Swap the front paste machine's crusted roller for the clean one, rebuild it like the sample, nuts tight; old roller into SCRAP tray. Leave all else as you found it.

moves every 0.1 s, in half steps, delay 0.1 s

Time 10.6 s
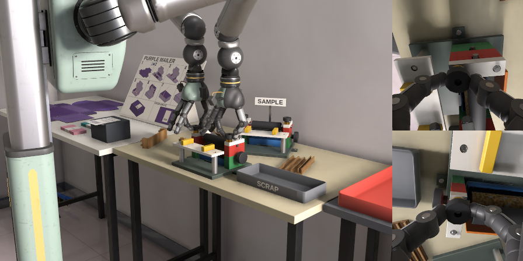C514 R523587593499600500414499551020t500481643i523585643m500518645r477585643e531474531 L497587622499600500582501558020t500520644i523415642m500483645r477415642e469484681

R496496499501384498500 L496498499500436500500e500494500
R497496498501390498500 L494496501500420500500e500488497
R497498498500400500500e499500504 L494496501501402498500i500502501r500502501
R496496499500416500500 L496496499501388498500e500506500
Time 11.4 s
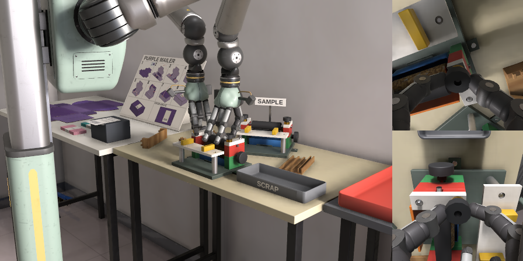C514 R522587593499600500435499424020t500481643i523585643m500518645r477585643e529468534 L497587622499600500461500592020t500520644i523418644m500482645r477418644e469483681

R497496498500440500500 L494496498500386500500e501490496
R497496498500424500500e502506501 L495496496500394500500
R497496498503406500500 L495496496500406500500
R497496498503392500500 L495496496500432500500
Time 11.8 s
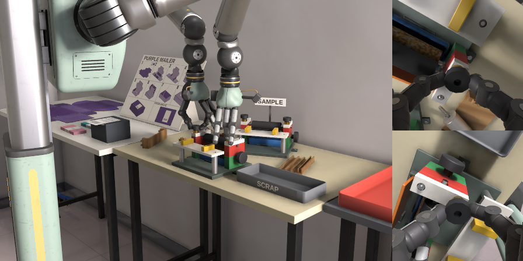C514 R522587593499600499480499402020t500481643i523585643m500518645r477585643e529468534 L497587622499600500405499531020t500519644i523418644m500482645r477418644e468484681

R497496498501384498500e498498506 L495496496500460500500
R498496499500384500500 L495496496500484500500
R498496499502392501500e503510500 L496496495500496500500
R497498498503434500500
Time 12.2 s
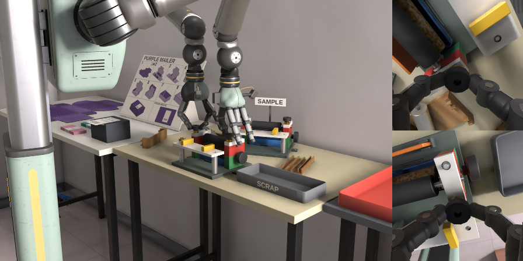C514 R522587593499600499560500420020t500481643i523585643m500518645r477585643e528467535 L497587623499600500400499496020t500519644i523418644m500482645r477418644e468486682

R497496498500474500500
hold
hold
Rt500522490i500504498m500465481r500504498 Lt500477490i500501500m500535482r500501500
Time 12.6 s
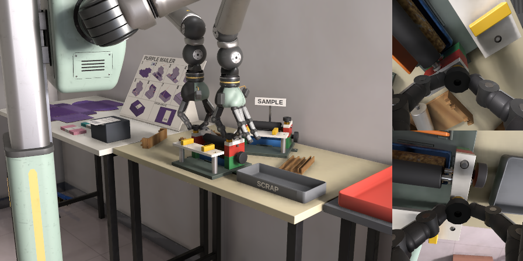C514 R522587593499600499581500442020t500481643i523585643m500518645r477585643e529467535 L497587622500600500400500495020t500519644i523418644m500482645r477418644e468486682

R498496499502502501500t500508498i500501499m500487496r500501499 L498494493t500492497m500513495
Rt500499500i500499500m500500501r500499500 Lt500501500i500499500m500501500r500499500
Ri500499501m500501500r500499501 Li500499500m500500499r500499500
Rt500500499i500497502r500497502 Lt500501500m500500499
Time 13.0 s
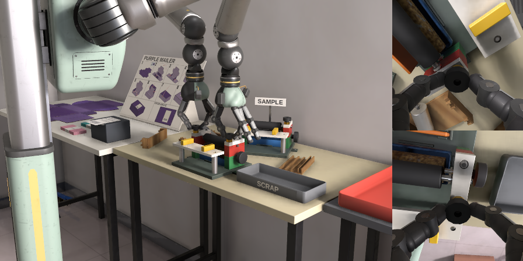C514 R522587593498600499581501441022t500480644i523585642m500519646r477585642e529468534 L497587622499600500400500495022t500520644i523419644m500481646r477419644e468486682

R498500499500508500500t500500499m500500499
R498500499500548500500t500497500i500502499m500503500r500502499 Lt500503500m500499500
R498498499500592500500t500492501i500509494m500507500r500509494 L498498499500502500500t500508500i500493496m500494500r500493496
R498498496498614499500t500490501i500513491m500508500r500513491 L498498499500510500500t500509500i500489493m500492500r500489493
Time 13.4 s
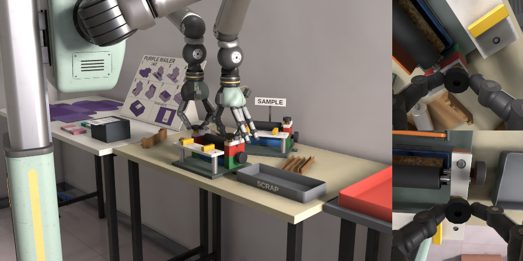C514 R522587593498600500571501430026t500478644i523583644m500522646r477583644e529469534 L497587622499600500400499496025t500522644i523418644m500479646r477418644e468486682

R498498499498616499500t500493501i500508494m500506500r500508494 L498498499500526500500t500506500i500489493r500489493
R498500499500612500500t500497500i500511491m500502500r500511491 L497500500500556500500t500503501i500490493m500497501r500490493e501488496
R498500499500602500500 L497500500500584500500i500490492r500490492
R498498499498584499500i500508494r500508494 L498498499500602500500i500491493r500491493
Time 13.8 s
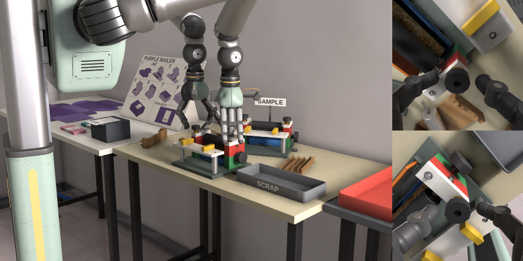C514 R522587593498600500494500400041t500470645i523592638m500529646r477592638e532475530 L497587622499600500402499518040t500529644i523407637m500471646r477407637e468484681

R497498500498570499500 L498498499500612500500i500493494r500493494e503480490
R497498500500560500500 L497498500500616500500
R498498499500556500500i500504496r500504496e502508497 L498498499500614500500
R498498499500558500500i500504496r500504496 L498498499500616500500i500498498r500498498
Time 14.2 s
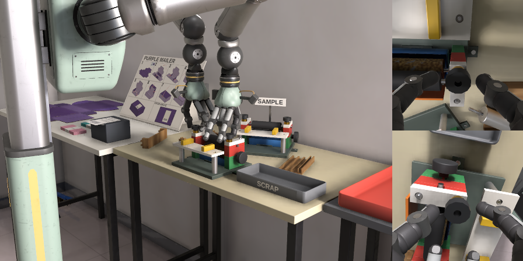C514 R522587593499600500441499419041t500470644i523598633m500528646r477598633e533479529 L497587622499600500446500584041t500530645i523399630m500471647r477399630e469480680

R498498499500562500500 L497498500500616500500e502476487
R498500499499576502500 L498498499500614500500
R498500499497590500500 L498498499500606500500
R498500499498602499500e504520498 L497500500500586500500
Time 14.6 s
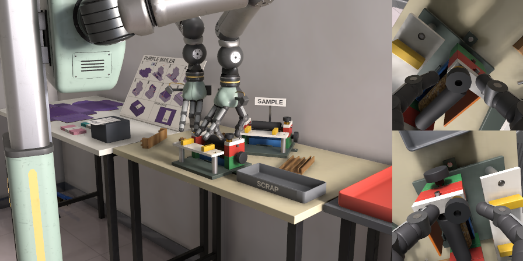C514 R522587593498600500409498457041t500470644i523598633m500528646r477598633e534482528 L497587622499600500530500595040t500530645i523399631m500472647r477399631e469475677

R497498500498614499500 L497500500500572500500
R496498499500616500500e501510498 L498498499500562500500e503486490
R498498499500618500500e499496502 L498498499500558500500
R498498499500616500500 L498498499500556500500
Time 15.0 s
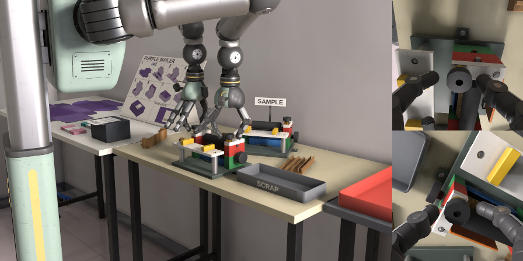C514 R522587593499600500407499538041t500470644i523598633m500528646r477598633e535485527 L497587622499600500578501563040t500530645i523399631m500472647r477399631e469473676

R498498499498618499500e500502503 L497498500500560500500
R498498499497614500500e499494504 L498498499500572500500
R497498500500610500500 L498500499500586500500
R498500499500592500500e501510498 L497500500500600500500e502480484
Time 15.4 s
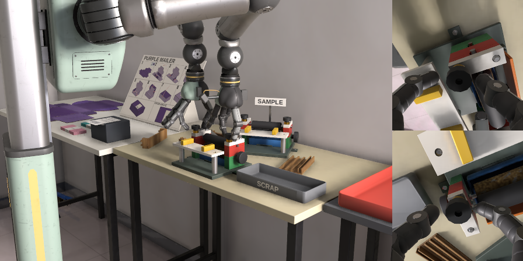C514 R523587593499600499469500595041t500470644i523598633m500528646r477598633e535485527 L497587622499600500598501520040t500530645i523399631m500472647r477399631e469470674

R498498499500570500500e497490508 L498498499500612500500
R497498500500546500500 L498498499500616500500
R496498499500528500500 L497498500500614500500
R498498499500530500500e500502500 L497498500500618500500e501494496
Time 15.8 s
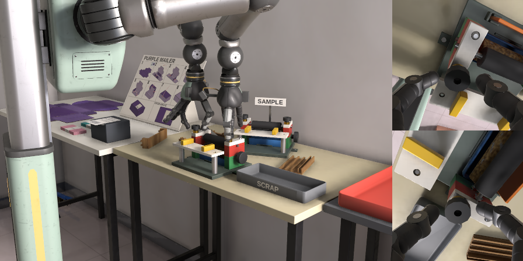C514 R522587593499600500523500597040t500470644i523598633m500528646r477598633e535484527 L497587622499600500582501443040t500530645i523399631m500472647r477399631e470465670

R498498499500534500500 L498498499499610502500
R498498499500522500500 L497500500499566502500
R498498499500508500500 L498498499500524500500e500506503
L498498499
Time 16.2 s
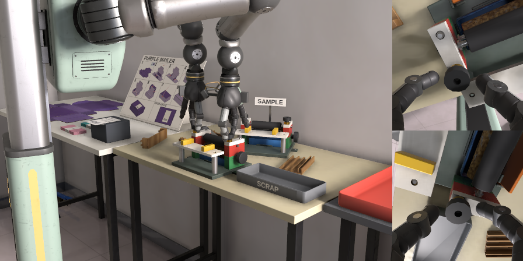C514 R522587593498600500543501590040t500470644i523598633m500528646r477598633e535485527 L497587622499600500523500403040t500530645i523399631m500472647r477399631e470463669

hold
Rt500501500m500499500 Lt500498500i500498498m500502500r500498498
R497500500t500504500m500496500 L500498500498498499500t500494500m500506500
R499500502498498499500t500508500m500492500 L502498501t500491500m500509500
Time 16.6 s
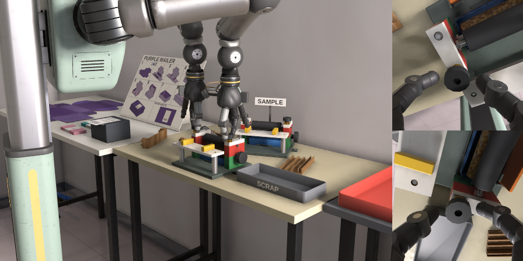C514 R522587593498600500544501590040t500470644i523598633m500528646r477598633e535485526 L497587622499600500521500402040t500529645i523399631m500472647r477399631e470464669

Rt500511500m500489500 Lt500489500m500511500
R497498500500500500500t500503500m500499500 Lt500495499i500498498m500507498r500498498
Rt500508498i500503497m500487496r500503497 Lt500485495i500501500m500522491r500501500
R498500499500498500500t500519492i500501500m500471486r500501500 L498498499500492500500t500475488i500503502m500537480r500503502
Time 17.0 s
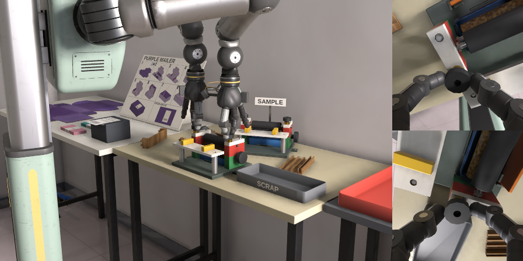C514 R522587593499600499543501590025t500478645i523598633m500521646r477598633e535485527 L497587622499600499522500402024t500521645i523400631m500480647r477400632e469464670

R498500499500482500500t500530485i500498502m500457474r500497502 L498498499500452500500t500469483i500505504m500544471r500505504
R498498499500468500500t500530485i500495504m500458474r500495504 L498496499500408500500i500505504r500505503
R498498499500470500500t500530485i500494505m500458474r500494505 L498496499500386500500t500469483i500503502m500544471r500503502e499520514
R497498500500474500500i500494505r500493505 L498496499501382498500i500503502r500502501
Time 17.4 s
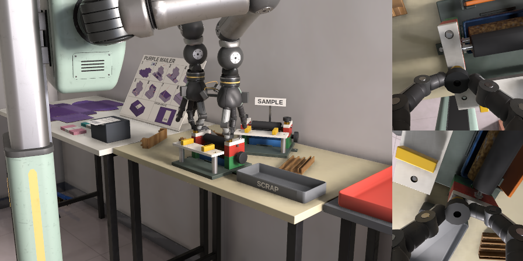C514 R522587593498600499532501595020t500480644i523597634m500518645r477596635e535485527 L497587622499600499555500416020t500519644i523408638m500482646r477408638e469467672

R498496499501462498500i500495503 L498496499501382498500t500470484
R498496499501442498500e497484508 L498496499500384500500i500503502m500545471r500499499e498522516
R497498500500418500500r500496502 L498496499500394500500
R497498500500398500500i500502499r500496502 L498496499500406500500
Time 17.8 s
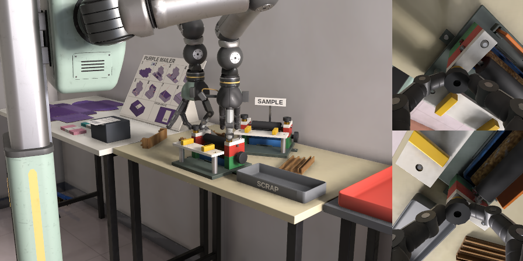C514 R522587593499600500501500600020t500480644i523587641m500518645r477589640e534483528 L497587622499600500599501489020t500519644i523411640m500482646r477415642e469471675

R498496499502388501500r500495503e493476510 L500496497500424500500
R498496499502386501500r500495503 L500496497500436500500
R497498500500382500500 L500496497500440497500e499506504
R497498500500386500500 L500496497500442497500
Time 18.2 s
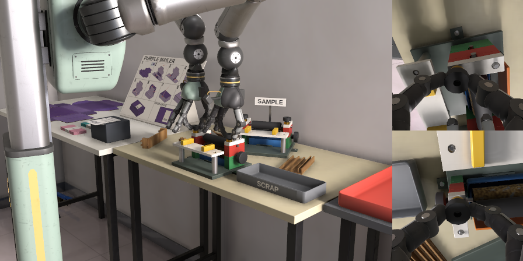C514 R522587593499600500427499569020t500480644i523588641m500518645r477584643e533478529 L497587622498600500587502548020t500519644i523412641m500482646r477416643e469475677

R497496500500382500500e491472516 L500496497500440500500
R497496500502384501500 L500496497500436500500
R497498500502392501500e489476514 L500496497501422498500
R497496500503400500500 L500496497501402498500
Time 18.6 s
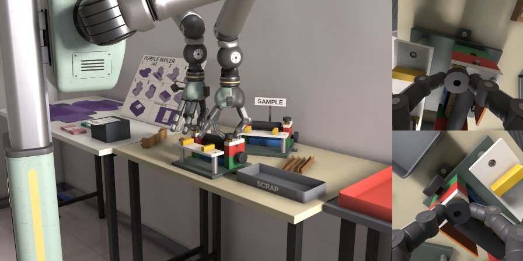C514 R522587593499600499401498489020t500480644i523589640m500518645r477582644e531472532 L497587622499600499557501582020t500519644i523412641m500482646r477416643e469477679

R497496500501416498500 L500496497500390500500e500518507
R497498500500432500500 L500496497500384500500
R497498500500442500500e500500503 L500496497500386500500
R498496499500442500500e505508494 L501496498500384500500
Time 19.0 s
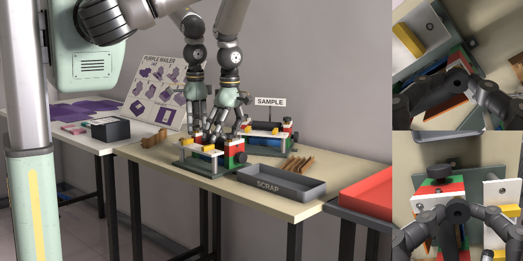C514 R522587593499600499427499431020t500480644i523589640m500518645r477582644e529468535 L497587622499600500481500598019t500519644i523412641m500482646r477416643e468482680

R498498499502442501500 L501496498501384498500
R497498500502438501500 L501496498501384498500e501498498
R497496500500422500500e500502503 L501496498500390500500e502484494
R497498500501406498500 L501496498500404500500
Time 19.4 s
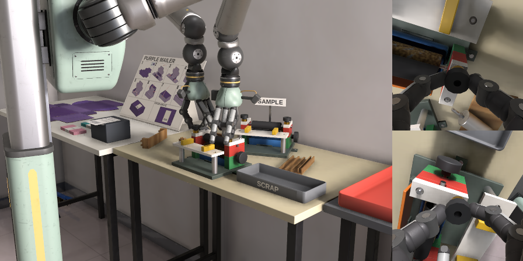C514 R522587593498600499465499406020t500481644i523589640m500518645r477582644e529468534 L497587622499600499412500548019t500519644i523412641m500482646r477416643e468484682

R498498499503394500500 L500496500500434500500
R498496499500386500500e500500500 L500496500500462500500
R497496500500386500500 L500496500500484500500
R498498499502390501500e501504498
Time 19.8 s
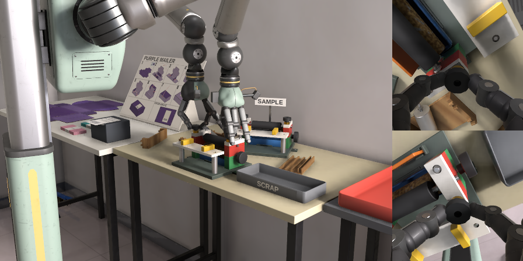C514 R522587593499600499540500409020t500481644i523589640m500518645r477582644e529468535 L497587622499600499400499498019t500519644i523412641m500482646r477416643e468485682

R498498499502430501500e504510498
R498496499500474500500
hold
hold
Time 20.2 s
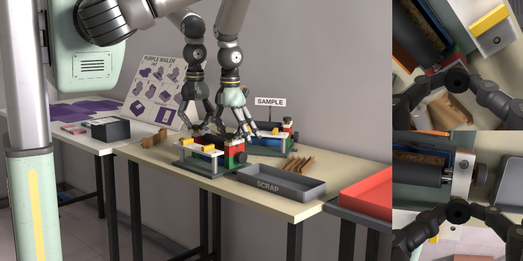C514 R522587593499600499581501442020t500481644i523589640m500518645r477582644e529468535 L497587622499600499400499495019t500519644i523412641m500482646r477416643e468485682

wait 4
Rt500515494m500476490 Lt500484494m500525489r500497498
Rt500501500m500499500 Lt500499500m500501500r500499500
Rt500499500m500501500 Lt500501500m500499500
R497496500
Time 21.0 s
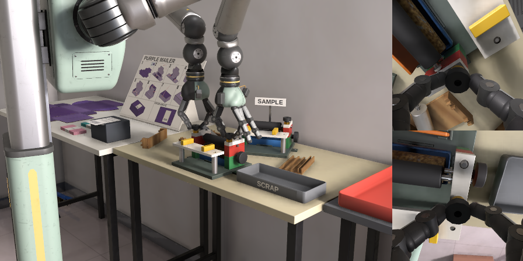C514 R522587593499600499581500442023t500479644i523589640m500520646r477582644e529468535 L497587622499600499400499495022t500521645i523412641m500481646r477417644e468485682

Rt500500499 Lt500500499
R498498499500508500500t500499499m500500499 L498498499t500500499i500499499m500499500
R498498499500548500500t500495500m500503500r500501499 Lt500504499i500497498m500495500r500496497
R498498499500592500500t500491501i500507495m500507500r500511493 Lt500508500i500491493m500492500r500489493
